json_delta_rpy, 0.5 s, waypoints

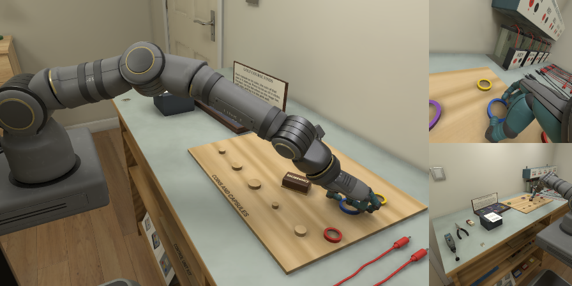R 619 -379 14, 38 19 -91, 46 -89 0, 24, tips 13 14 91, 14 65 91, 5 37 57. Base. Camera 145 -716 456, 37 78 -50, 90 -43 0

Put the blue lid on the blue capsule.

{"arm": {"position": {"x": 6.2, "y": 38.7, "z": 24.6}, "rotation": {"roll": 0.0, "pitch": 0.0, "yaw": 0.5}, "grip": 0.12, "thumb": {"thumb_x": 0.0, "thumb_y": 3.7, "thumb_z": -0.8}, "index": {"index_x": 0.8, "index_y": -5.0, "index_z": -1.1}, "middle": {"middle_x": 0.0, "middle_y": 1.0, "middle_z": -2.4}}, "base": {"forward": 0.0, "left": 0.1, "turn_left": 0.0}}
